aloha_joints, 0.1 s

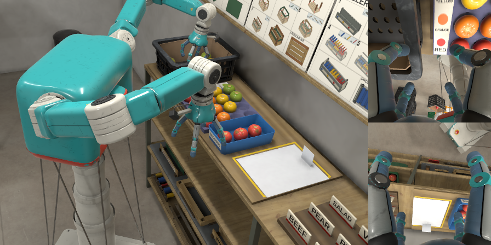R joints 111 57 -84 96 -64 92 151, 449 -177 285, 0 0 -100, 0 100 0, 126, tips 0 -73 123, 72 0 123, 0 72 123, -72 0 123. L joints 43 114 -46 112 -65 91 6, 285 516 187, -20 -3 -98, 97 -16 -19, 79, tips 0 46 123, 46 0 123, 0 -46 123, -46 0 123. Torso joints 455. Base. Camera 605 -1138 1011, -17 80 -57, 97 23 4
[0.754, 1.996, -0.795, 1.955, -1.131, 1.583, 0.101, 0.63, 0.000, 0.046, 0.123, 0.046, 0.000, 0.123, 0.000, -0.046, 0.123, -0.046, 0.000, 0.123, 1.935, 0.995, -1.462, 1.669, -1.112, 1.605, 2.635, 1.00, 0.000, -0.073, 0.123, 0.072, 0.000, 0.123, 0.000, 0.072, 0.123, -0.072, 0.000, 0.123, 0.455, 0.000, 0.000, 0.000]

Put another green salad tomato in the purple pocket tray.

[0.704, 2.122, -0.878, 1.898, -1.098, 1.530, -0.093, 0.63, 0.000, 0.046, 0.123, 0.046, 0.000, 0.123, 0.000, -0.046, 0.123, -0.046, 0.000, 0.123, 1.935, 0.995, -1.462, 1.668, -1.112, 1.605, 2.635, 1.00, 0.000, -0.073, 0.123, 0.072, 0.000, 0.123, 0.000, 0.072, 0.123, -0.072, 0.000, 0.123, 0.455, 0.000, 0.000, 0.000]
